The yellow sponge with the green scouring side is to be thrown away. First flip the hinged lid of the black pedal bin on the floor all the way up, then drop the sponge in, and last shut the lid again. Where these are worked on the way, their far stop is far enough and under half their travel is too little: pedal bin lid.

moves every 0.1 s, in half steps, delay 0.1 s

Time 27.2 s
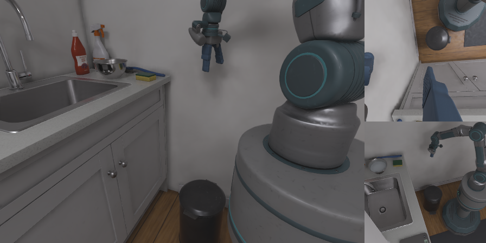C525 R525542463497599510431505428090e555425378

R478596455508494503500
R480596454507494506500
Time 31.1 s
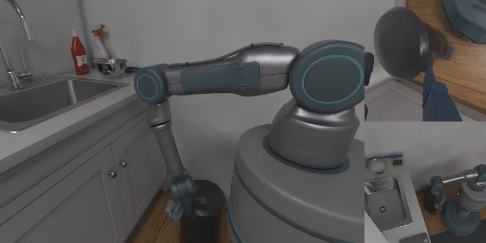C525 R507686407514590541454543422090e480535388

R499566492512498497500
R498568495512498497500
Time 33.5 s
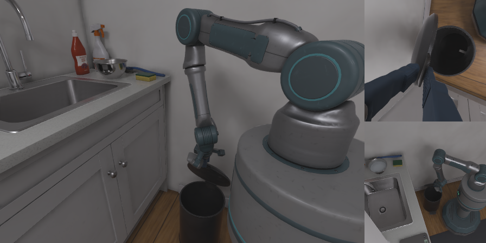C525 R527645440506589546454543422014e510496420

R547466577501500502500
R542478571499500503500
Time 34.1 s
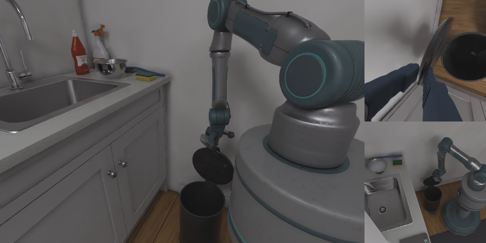C525 R540638462504589545454541422014e536485430

R518500531499502498500
R514500522499502498500
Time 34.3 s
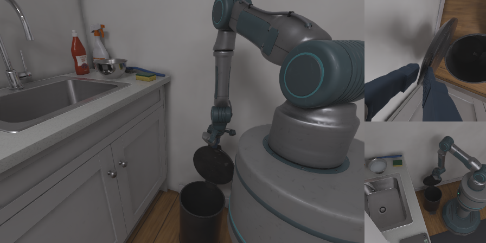C525 R542638466504589545454541421014e540484432

R512500517
R508502508500500500500
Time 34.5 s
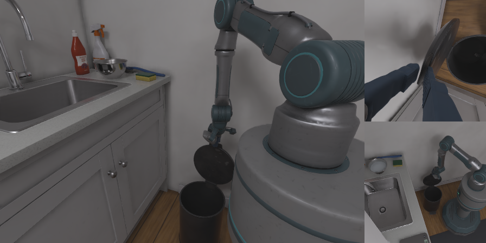C525 R544638469504590544453541422014e542484432

hold
hold
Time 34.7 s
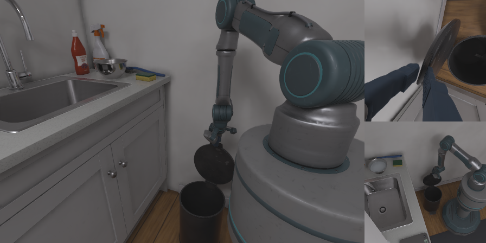C525 R544638470504590544453541421014e543484432

hold
hold
R499488494
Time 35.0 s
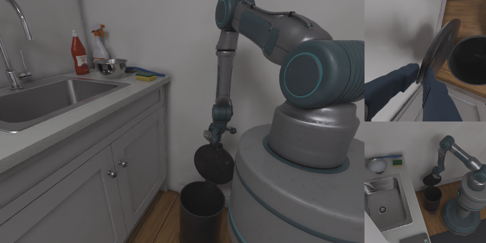C525 R544638470504590544453541422014e543484432

R500472491
R501450488
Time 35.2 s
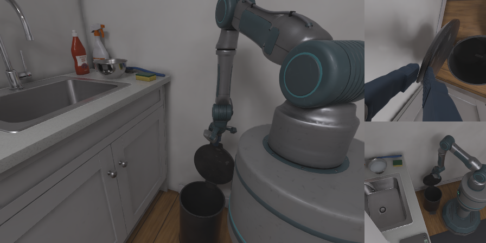C525 R544636469504590544453541422014e543483432

R501434487499500503500
R498416486500498504500
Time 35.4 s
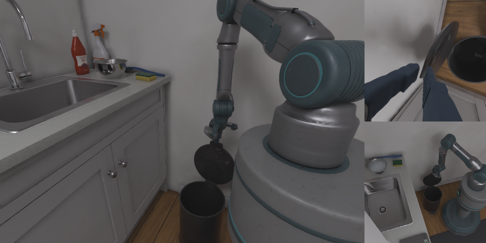C525 R544630468504590544453541422014e543478430

R495404485498498505500
R489396485499498507500
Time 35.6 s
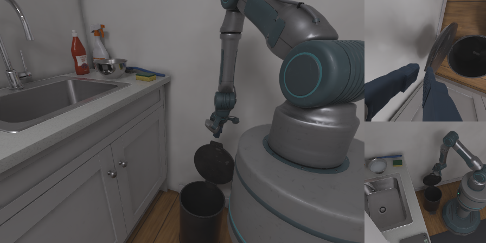C525 R544620467502590544453540421014e545470426

R484396489499498507500
R480398494499498507500
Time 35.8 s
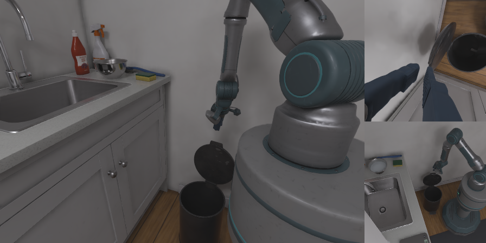C525 R543609466499590544453538421014e547459420

R474398496497498508500
R467398499497498508500
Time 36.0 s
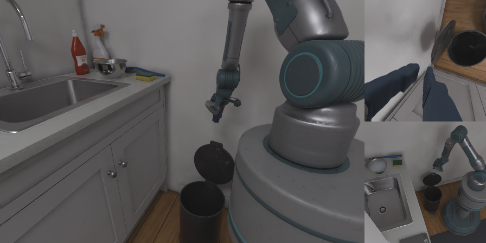C525 R540598465496590543452536420014e549449412

R461400502498498510503
R455404507498496510500
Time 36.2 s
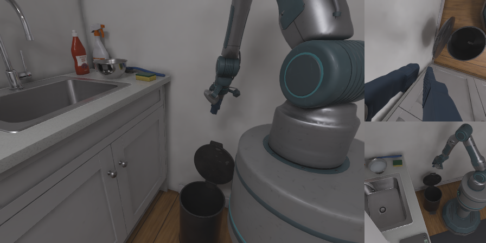C525 R536586465493590542452534419014e550440403

R452410510496496511515
R454428510497498508500
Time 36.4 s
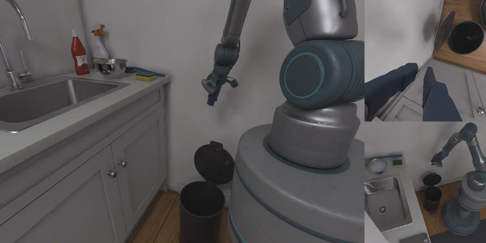C525 R532576466489591541452531418022e552434395

R458444508
R460452509499500503500
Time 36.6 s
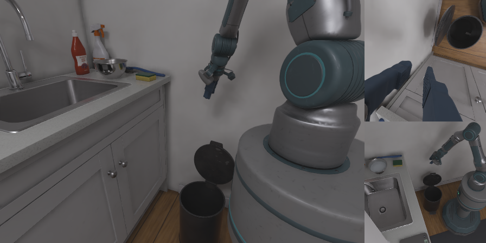C525 R527569467486591540451529417029e553431389

R455448511498500501516
R436436518
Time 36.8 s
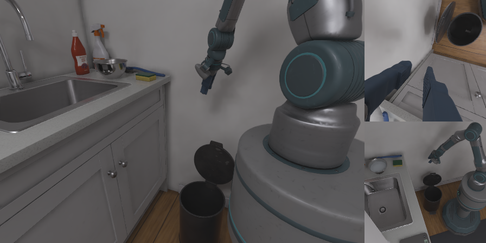C525 R523564469485591539451528417033e552429386

R423432523501500502519
R416436527500500504500
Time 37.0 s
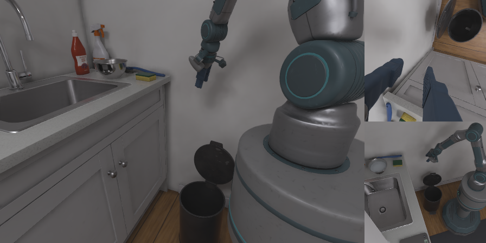C525 R516556472485591539451528417049e551428383

R412444528498500505519
R409452532496498506500
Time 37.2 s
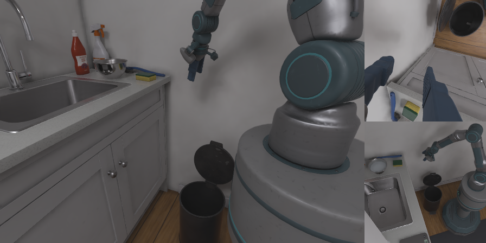C525 R507550475484591538451526417066e549427381

R407458532497498508514
R405466533496498511500
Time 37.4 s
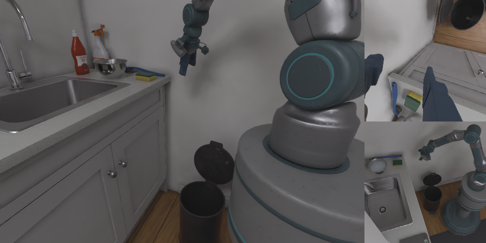C525 R497545479482591537451524416082e546428382

R402472535494498511500
R403478537492498512500
